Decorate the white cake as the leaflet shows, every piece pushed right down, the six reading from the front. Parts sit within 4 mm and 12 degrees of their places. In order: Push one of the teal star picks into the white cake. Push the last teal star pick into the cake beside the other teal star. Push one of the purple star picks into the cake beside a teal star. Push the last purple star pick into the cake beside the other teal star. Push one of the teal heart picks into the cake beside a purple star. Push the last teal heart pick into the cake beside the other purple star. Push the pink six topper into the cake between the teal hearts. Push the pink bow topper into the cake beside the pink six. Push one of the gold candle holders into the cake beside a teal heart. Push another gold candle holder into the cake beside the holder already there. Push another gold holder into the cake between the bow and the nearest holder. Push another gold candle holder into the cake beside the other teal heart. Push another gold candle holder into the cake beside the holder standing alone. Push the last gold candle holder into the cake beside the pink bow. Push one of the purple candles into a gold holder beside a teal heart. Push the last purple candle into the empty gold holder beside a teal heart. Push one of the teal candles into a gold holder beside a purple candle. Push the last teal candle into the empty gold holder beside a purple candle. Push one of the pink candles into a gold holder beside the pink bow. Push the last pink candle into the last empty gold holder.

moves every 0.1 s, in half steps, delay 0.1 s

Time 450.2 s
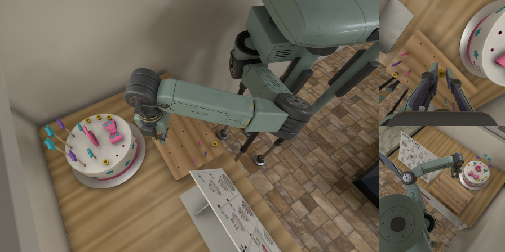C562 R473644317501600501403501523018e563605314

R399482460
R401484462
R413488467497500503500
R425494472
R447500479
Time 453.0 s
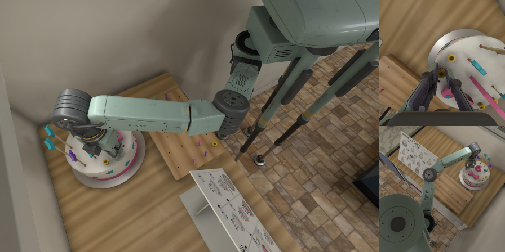C562 R440647305500600500403500523018e526609318

R500512500
R500512500
R500510500
hold
hold
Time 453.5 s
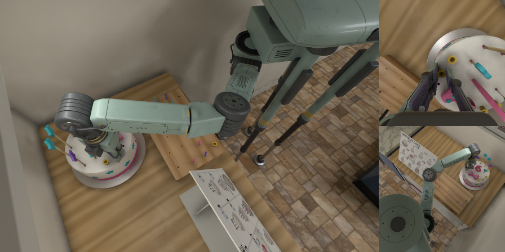C562 R440650305500600500403500523018e527610318

hold
R500500500500500500510
R500500500500500500509
hold
hold
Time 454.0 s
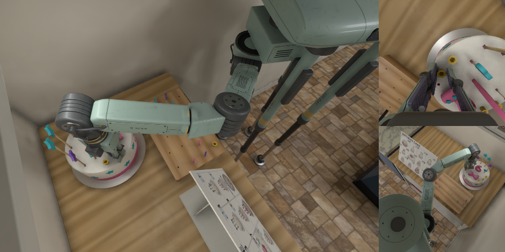C562 R440650305500600500403500523027e527610318

R500494500
R502478501
R511466503
R528466505
R552476509500498500500
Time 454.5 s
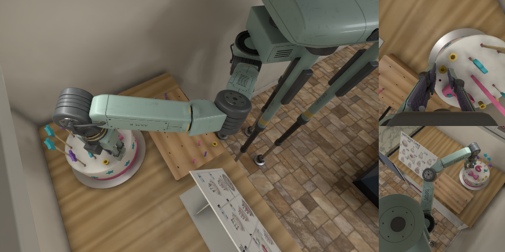C562 R442646305500600500403500523027e527608318

R581492516500496500500e586482482
R600504519502490499500
R609510521502482499500
R609514523502476499503
R611516523502472499500e610510492
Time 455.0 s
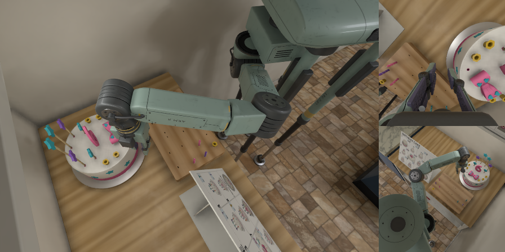C562 R462644309499600499401500516027e550605314

R611518523501468498504e609514498
R609516521501466498500e606508510
R594514519501470498500e592512511
R552508511504484499500e543530497
Re501550481
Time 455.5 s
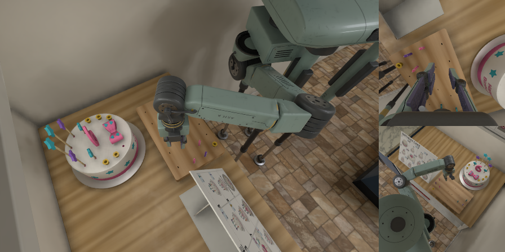C562 R490648315499600499401499489032e578607315

Re479560474
Re475562475
R511502503499496498500e492546486
R548508510499484498500e540522504
R587512519500476500500
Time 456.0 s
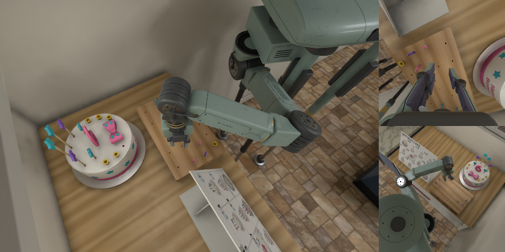C562 R493649316500600500401500485032e576621310

R604512520500474500500
R604514520500476500500
R589514518501482498500
R572512516501488498500e569510534
R551512512e553502530
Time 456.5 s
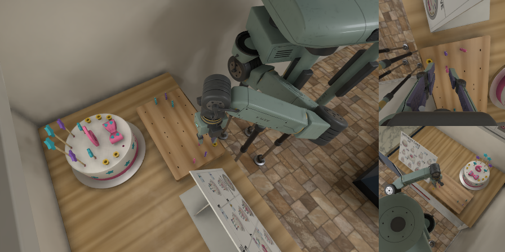C562 R516652320499600499406499466032e600625318

R537514507e531516517
R522512505e513534501
R513510501e501532496
R507508502
hold
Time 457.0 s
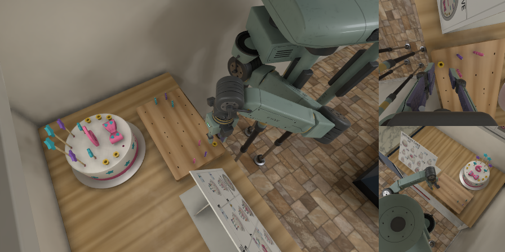C562 R526656322500600500407500464032e608631321

R502504499
hold
hold
hold
R501512502e499520496
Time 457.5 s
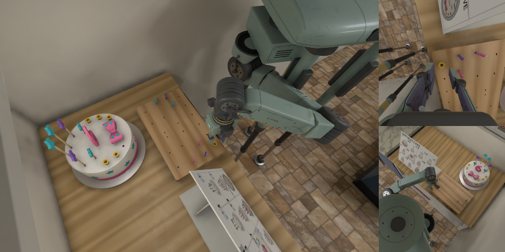C562 R526656322500600500407500464032e608632321

R501524502e498536494
R500538500
R502544499
R502540501e504536501
R500530500e495540497
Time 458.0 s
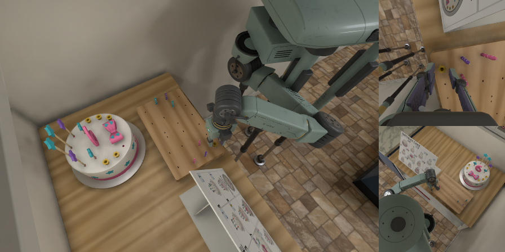C562 R526665322500600500407500464032e608639321

R498520501
R500512500
R500508500
R500504500
R500502500
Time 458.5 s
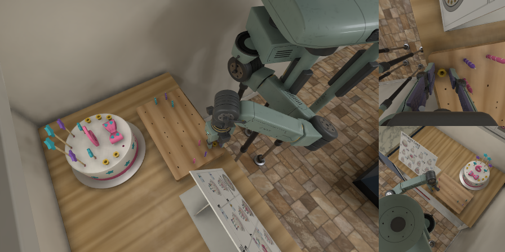C562 R526669322500600500407500464032e608645320

R500500500500500500477
hold
hold
hold
hold
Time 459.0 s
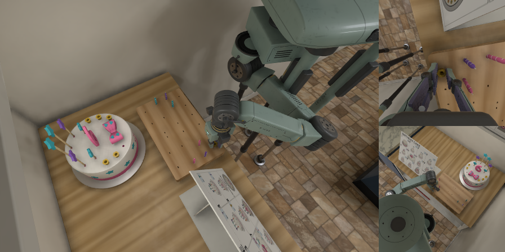C562 R526669322500600500407500464018e608645320

hold
hold
hold
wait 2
R500488500
R500472500e504466501
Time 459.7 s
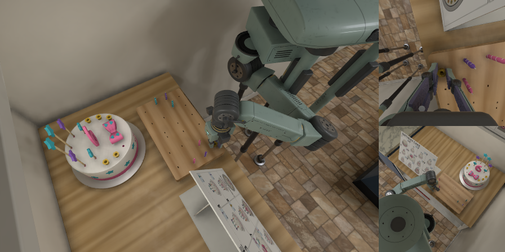C562 R526669322500600500407500464017e608645320

R500456500
R500446500e498450501
R489440499e497430503
R476434496e494398510
R449438495e476374512
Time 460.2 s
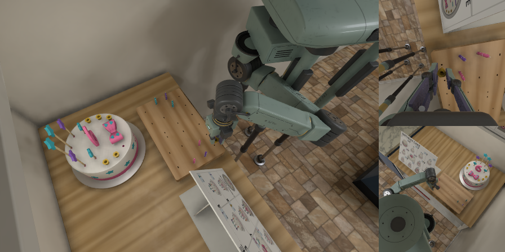C562 R525657322500600500407500464017e608633321

R421452492e451372509
R400468489501500502500e423406491
R391480487e407446477
R389486487e395486463
R387488488e390496465
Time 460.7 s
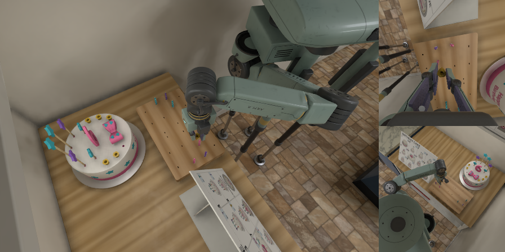C562 R508646320501600501407501464017e592606320

R387490488
R389490486e390498481
R389490487e387504486
R389492487
R392490489
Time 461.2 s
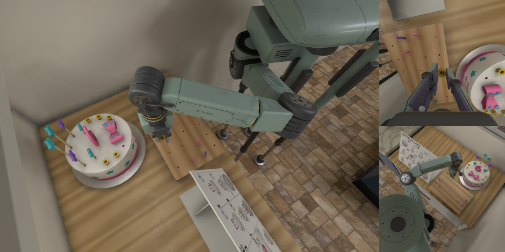C562 R476642316501600501407501464017e562605314

R398490489
R411492490
R425498491498498501500
R445502494
R462506496
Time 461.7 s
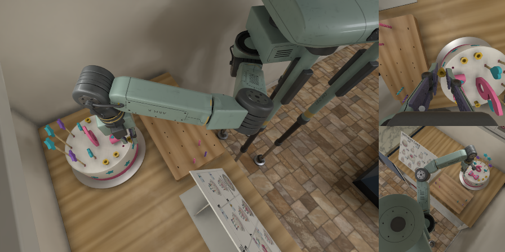C562 R451639314501600501407501463017e537604317

R476510496499500502500
R485510498
R491508498
R496504499
R498504501
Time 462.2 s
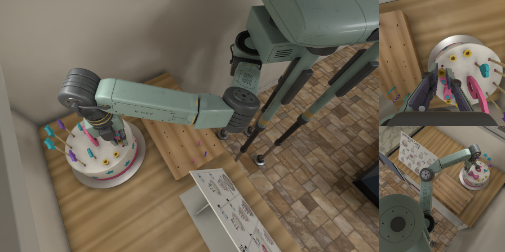C562 R445641313500600500407500463017e531605318

hold
hold
hold
hold
R500504500
R500510500
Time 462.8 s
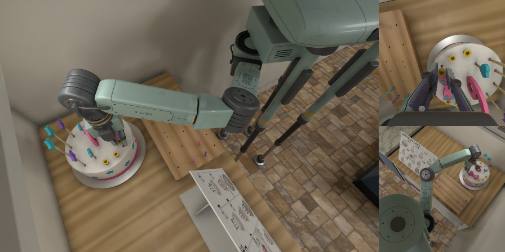C562 R444641313500600500407500463017e531605318

R500512500
R500510500
R500510500
R500510500
R500512500
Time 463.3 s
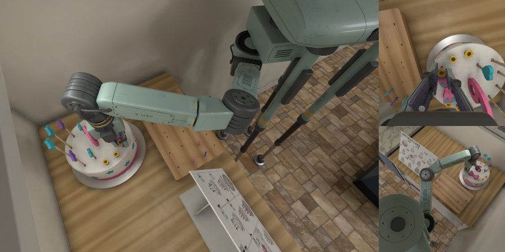C562 R444644313500600500407500463017e532607317

R500510500
R500510500
R500510500
R500512500
R502510499
